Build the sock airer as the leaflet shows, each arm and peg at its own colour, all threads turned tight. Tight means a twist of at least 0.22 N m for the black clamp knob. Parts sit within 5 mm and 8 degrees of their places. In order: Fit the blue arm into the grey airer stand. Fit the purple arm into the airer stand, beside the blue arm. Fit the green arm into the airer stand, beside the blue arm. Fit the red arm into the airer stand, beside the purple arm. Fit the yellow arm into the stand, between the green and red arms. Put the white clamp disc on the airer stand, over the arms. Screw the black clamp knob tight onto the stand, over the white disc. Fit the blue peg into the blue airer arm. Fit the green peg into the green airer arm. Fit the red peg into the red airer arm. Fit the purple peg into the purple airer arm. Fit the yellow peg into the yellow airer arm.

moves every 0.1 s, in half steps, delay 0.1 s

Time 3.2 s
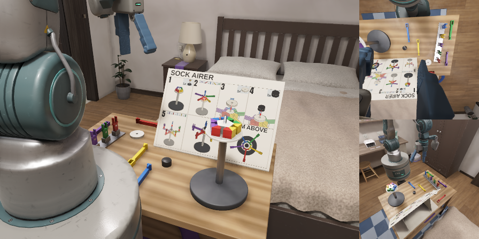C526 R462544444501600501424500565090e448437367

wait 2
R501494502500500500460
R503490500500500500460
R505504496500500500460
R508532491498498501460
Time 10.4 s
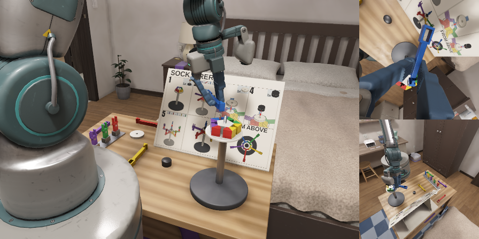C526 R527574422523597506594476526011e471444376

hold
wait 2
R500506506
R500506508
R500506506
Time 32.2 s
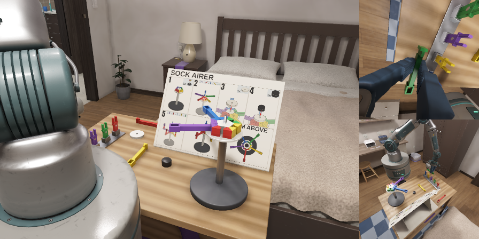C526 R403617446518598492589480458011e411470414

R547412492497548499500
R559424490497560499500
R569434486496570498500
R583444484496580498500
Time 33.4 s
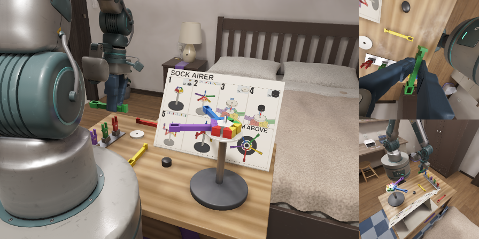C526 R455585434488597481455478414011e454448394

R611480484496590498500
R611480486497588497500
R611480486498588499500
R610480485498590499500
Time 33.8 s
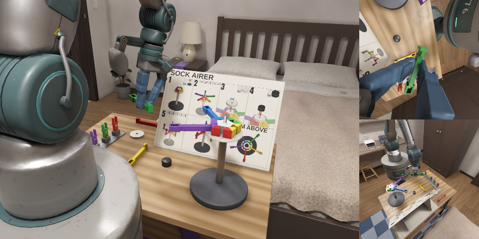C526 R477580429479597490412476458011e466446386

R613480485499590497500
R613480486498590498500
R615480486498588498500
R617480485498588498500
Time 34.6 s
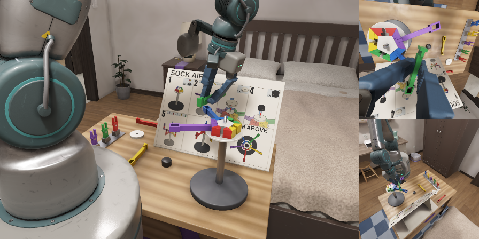C526 R524570420482597517432476569011e482446372

R594508487499530499500
R563530493500516497500
R537544499500508497500
R516544501
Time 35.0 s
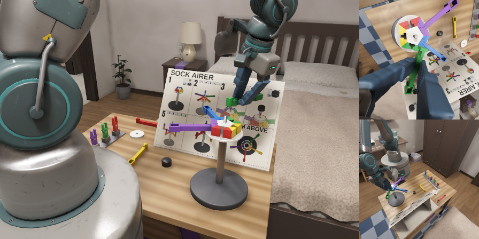C526 R541573417486597520447476582011e490450373

R505532503
hold
hold
hold
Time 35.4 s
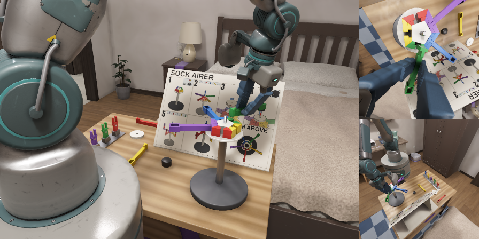C526 R542578417487597520448476582011e492452374

R501504503
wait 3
R502504501
R501508498
R502510497
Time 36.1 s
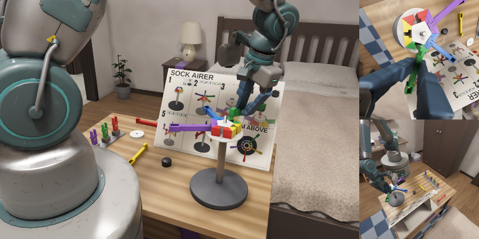C526 R542578416487597520447476582011e492452374

R502508497
R503508499
R502508501
R502508501
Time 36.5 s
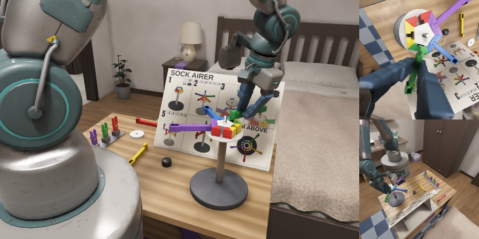C526 R543579415487597520447476582011e493452374

R501508503
hold
R500506504
R498506506
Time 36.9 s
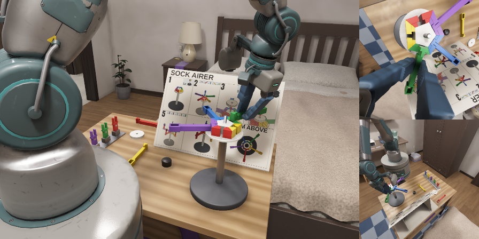C526 R543580415487597519447477582011e493453374

hold
R498508506
R500510504
R502508504
R502508504
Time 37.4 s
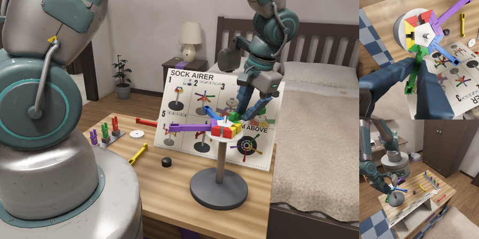C526 R542581415487597519447476582011e494453374

R503512502
R502514501
R501516503
R501514503
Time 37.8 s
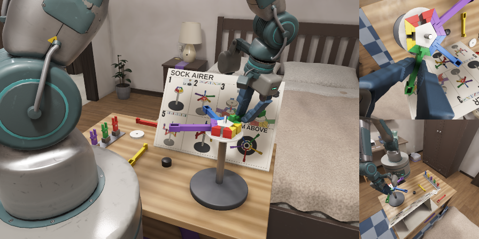C526 R542583415487597520448476582011e495454375

R501516503
R502514504
R502514504
R502514504
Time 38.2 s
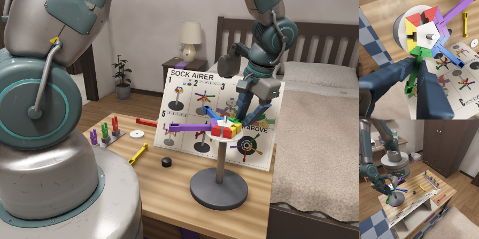C526 R542586415487597519447476582011e496455376

hold
R500504504
hold
hold
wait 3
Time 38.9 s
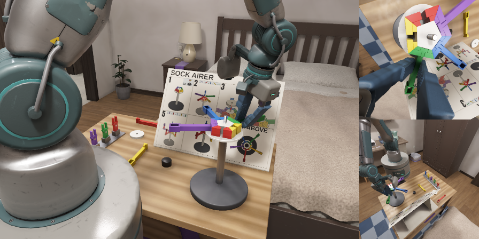C526 R542586415487597519447476582011e496455376

R502504504500500500512
hold
hold
hold
R501500503
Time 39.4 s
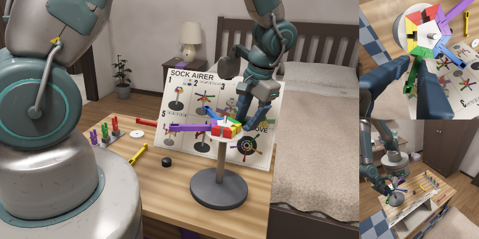C526 R542586415487597520447476582023e496455376

R500490504
R497478505
R489462510
R478452512500496500500
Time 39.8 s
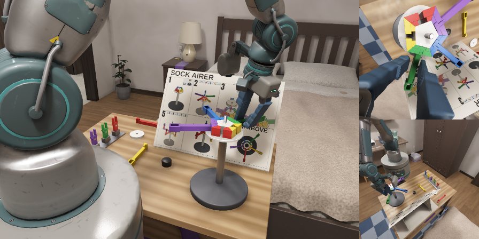C526 R542582416487597520447476582023e493453375

R452460524500488500500
R425476534500478500500
R397486548500456500500
R385484556500432500500
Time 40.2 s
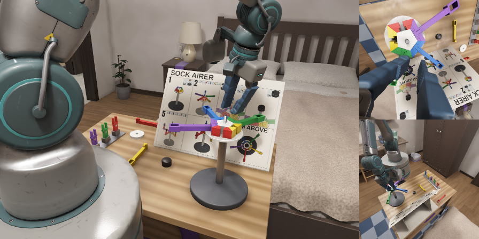C526 R527575422485597518434477572023e484448375

R380484561497416500500
R382484565498410501500
R385484570500406500500
R389482573500406500500
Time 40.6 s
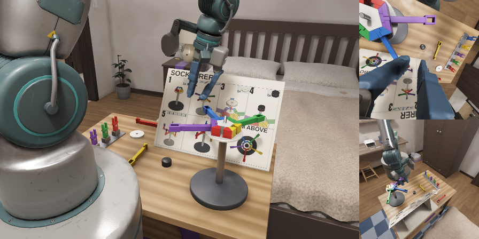C526 R503571435479598505405478521023e474447382

R397482578500406500500
R405484585500408502500
R413484595502410502500
R420484600501410502500
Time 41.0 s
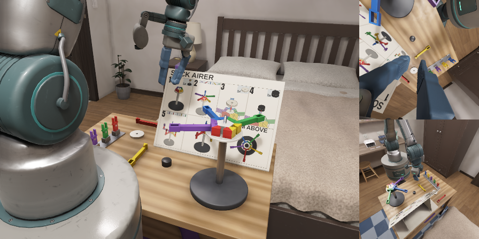C526 R483567451481598491411479459023e465450393

R433484603502414501500
R446484606502418501500
R459486609501430501500
R467492612501444502500
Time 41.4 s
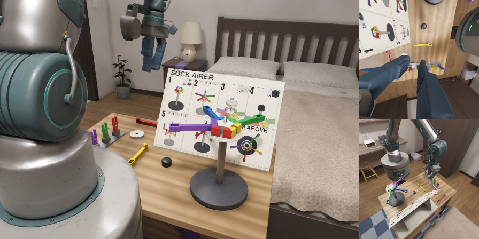C526 R472563472489598482448479417023e459458408

R475504606502464499500
R479516596502480499500
R483536586
R485554580
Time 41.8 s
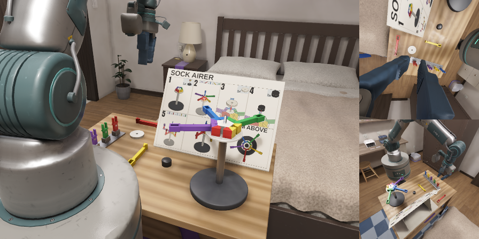C526 R467565491493598480464479409023e457471421

R487576572
R489592565
R492612555
R492624546
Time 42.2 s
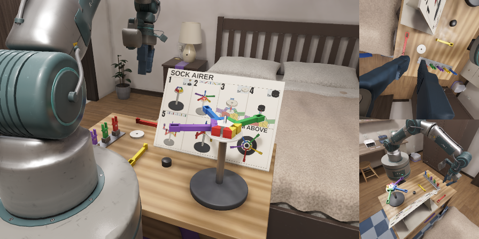C526 R465582503493598480464479409023e457488433

R495630536
R496628527
R499622520
R500616515
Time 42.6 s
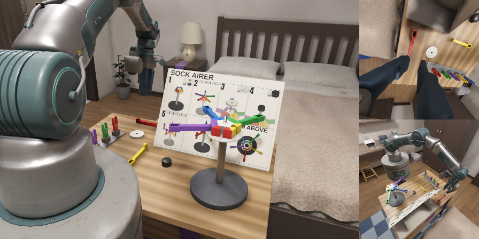C526 R464607508493598480464479409023e457505441

R501600513
R500582511
R501556508
R500538506
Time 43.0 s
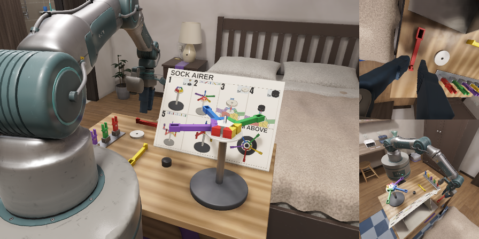C526 R464624508492598481464479409023e457517444

R500520506
hold
hold
R503514507
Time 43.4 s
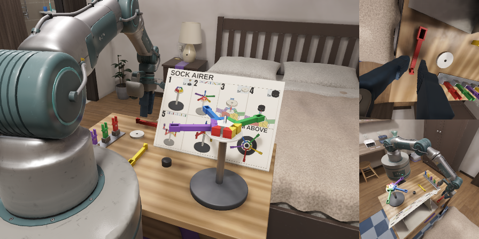C526 R464626508493598481463480409023e457518444

R504526509500498500500
R505538507
R501542504
R501540502
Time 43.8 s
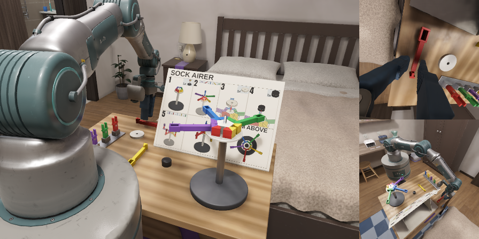C526 R464632508493598481464480409023e458522444

R500532504
R498524507
R499516509498500501477
R501510508
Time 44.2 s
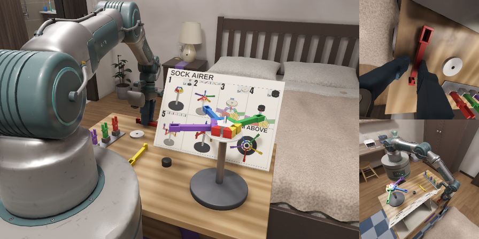C526 R464636508493598481464479409023e458525445

hold
R500506506
hold
hold
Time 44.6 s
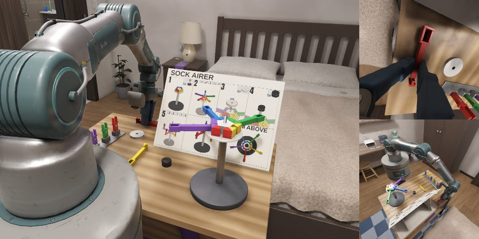C526 R464636508492598480464479409011e458526445

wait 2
R501502508
R500492506
R500476506
R500446506
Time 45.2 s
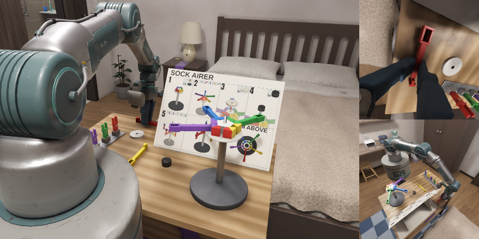C526 R464634508492598481464479409011e458523445

R500420504500500500500
R501400502
R501394497
R500394496
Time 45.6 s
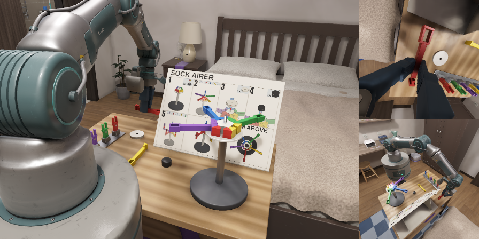C526 R464614507492598481464480409011e457508441

R502398493
R501400487
R502402482
R499408477
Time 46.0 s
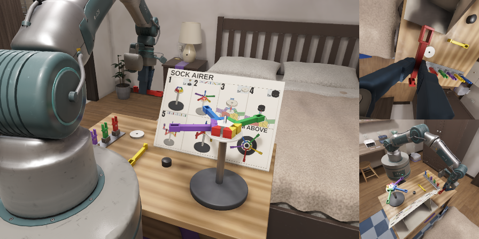C526 R464593503492598481464480409011e457492435

R499414470
R501422463
R502428456
R501438448
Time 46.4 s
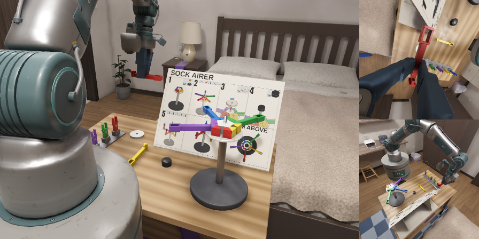C526 R464576495492598481464480409011e456477426

R501448437
R500460425498504501500
R500472414498512501500
R503488400498524501500
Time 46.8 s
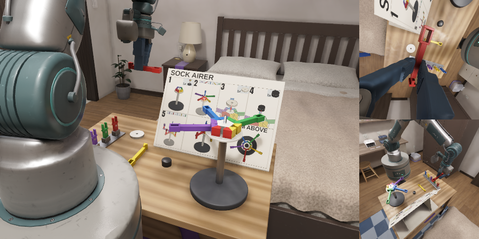C526 R464567479491598482461480410011e456463413

R507500390496536502500
R516508387496544500500
R524510391496550500500
R538512390497556500500
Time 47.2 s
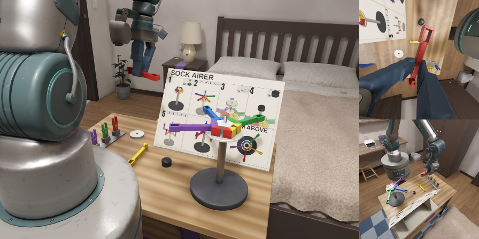C526 R467567456486598484437479425011e457451397

R550512389498560501500
R561512390499560501500
R570512392497562500500
R581512395496562500500
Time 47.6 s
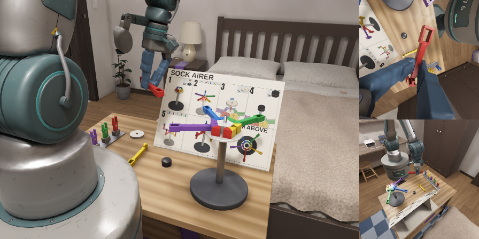C526 R479569433479598492412478458011e462443381

R589512398496564500500
R598512402498564499500
R602512407498564500500
R605510411498562498500
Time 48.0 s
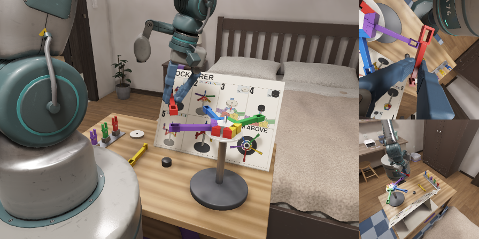C526 R497571411476597502403476502011e468441369

R604510418496556498500
R597510429498542498500
R584510439498526499500
R566516457498514499500
